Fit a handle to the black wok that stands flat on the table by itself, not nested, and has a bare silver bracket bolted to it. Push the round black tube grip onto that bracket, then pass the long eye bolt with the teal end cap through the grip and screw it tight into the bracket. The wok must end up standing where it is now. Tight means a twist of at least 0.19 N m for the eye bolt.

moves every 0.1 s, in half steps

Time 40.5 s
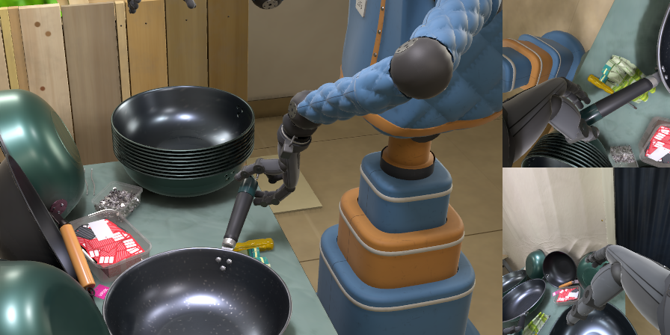C531 R454644669515564425406486468096t517487622i529606623m506607625r482607621e511666758 L504713598418553520444419486049t517486624i526421625m506421624r487460566e569623540

L541464506511500495500e547494480
L524468506524498490500
L510476506532498488500
L501482504534498489500
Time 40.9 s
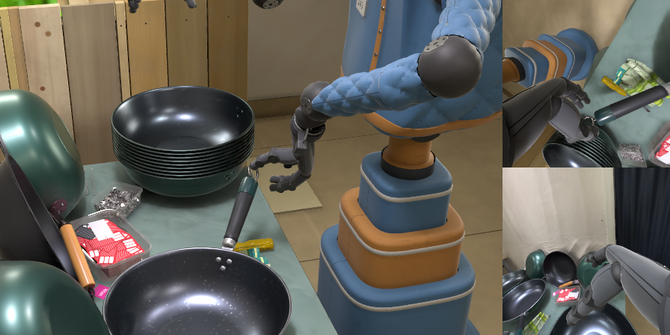C531 R454644669515564425406486468096t517487622i529606623m506607625r482607621e511666758 L510707599421555526440424475049t517486624i526421625m506421624r487460567e578620536

L499486504534496489500
L499486504534492487500
L498488507534492487500
L500488506534490489500
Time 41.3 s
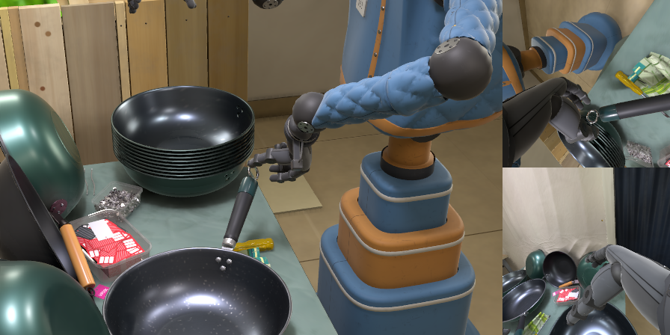C531 R454644669515564425406486468096t517487622i529606623m506607625r482607621e511666758 L509704600424554537435439454049t517486624i526421625m506421624r487460567e581622535

L500488506532488490500
L500490506532488490500
L500492506532486490500
L500492506531482490500
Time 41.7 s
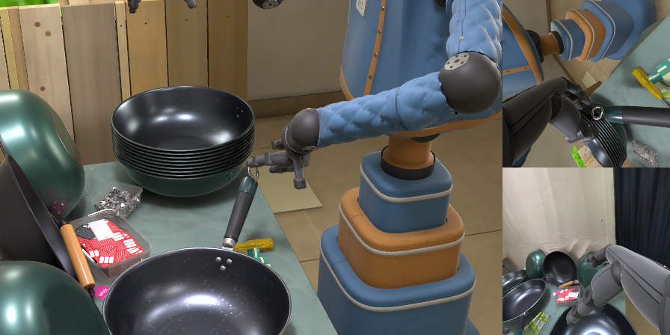C531 R454644669515564425406486468096t517487622i529606623m506607625r482607621e511666758 L509702601425549544436462433049t517486624i526421625m506421624r487460567e586627535

L502492508528480489500
L502492508528480489500
L500492508527478491500
L500494508524476490500
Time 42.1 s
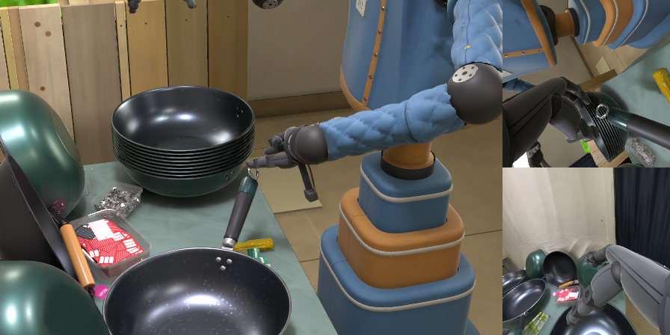C531 R454644669515564425406486468096t517487622i529606623m506607625r482607621e511666758 L508701602422547542444481419049t517486624i526421625m506421624r487460567e589632535

L500494508524474490500
L501494510522474490500
L502496510520472491500
L502496510516470492500
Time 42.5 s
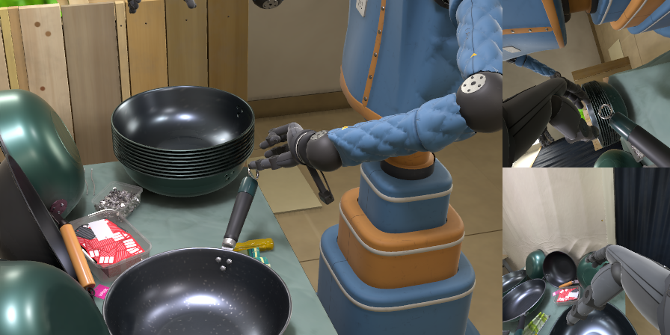C531 R454644669515564425406486468096t517487622i529606623m506607625r482607621e511666758 L508700604418547533464502407049t517486624i526421625m506421624r487460567e594635535

L501496510515468492500
L499496511515466492500
L499496513512466491500
L501496512508466492500
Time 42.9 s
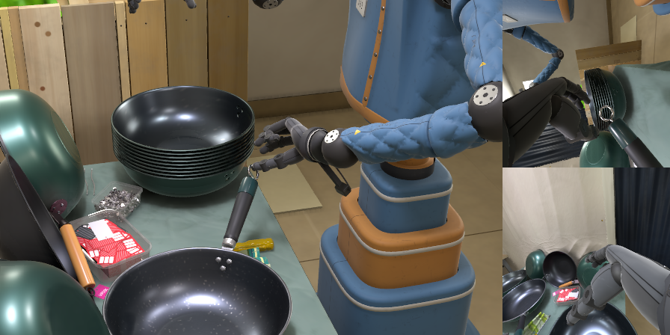C531 R454644669515564425406486468096t517487622i529606623m506607625r482607621e511666758 L507700605415550516489514402049t517486624i526421625m506421624r487460567e599640536

L501496512504466493500
L499498513502466491500
L499500513500466492500
L499500513498464492500
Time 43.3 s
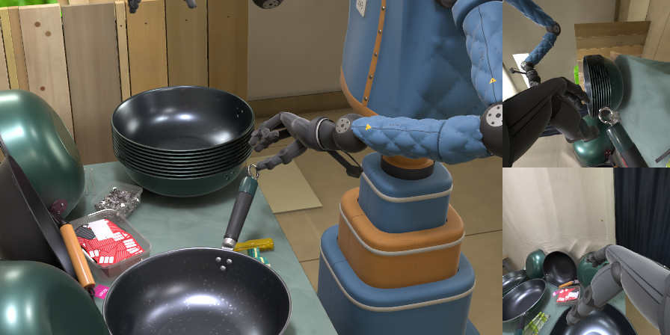C531 R454644669515564425406486468096t517487622i529606623m506607625r482607621e511666758 L507701607417556495516516403049t517486624i526421625m506421624r487460567e606650540

L499500513496464493500e523572544
L497500511494464493500e514572548
L497502511492464494500e500566549
L497502511488466495500e490564552
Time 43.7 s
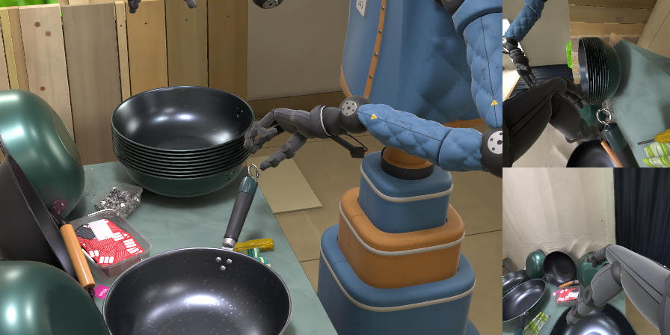C531 R454644669515564425406486468096t517487622i529606623m506607625r482607621e511666758 L506701609426560471543510411049t517486624i526421625m506421624r487460567e609665550

L499504513486466493500
L497504513483466492500
L497506513482468492500
L497508511480470495500
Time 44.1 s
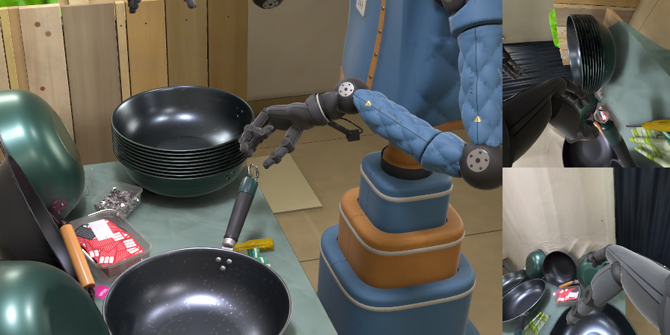C531 R454644669515564425406486468096t517487622i529606623m506607625r482607621e511666758 L506703610440559446565497424049t517486624i526421625m506421624r487460567e605679564

L496510509480470493500
L497510511478472493500
L497510511476472494500
L497512511476474494500
